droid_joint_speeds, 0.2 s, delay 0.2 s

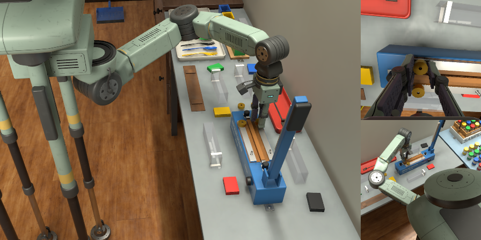R joints -40 101 78 100 77 99 113, 711 -103 101, 0 0 -100, 7 -100 0, 23. Torso joints 585. Base. Camera 354 -1019 921, 9 75 -66, 99 -11 1

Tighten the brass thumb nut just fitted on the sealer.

[0.02, -0.08, -0.07, -0.01, 0.06, 0.09, 1.41, 0.72, 0.000, 0.000, 0.000, 0.00]
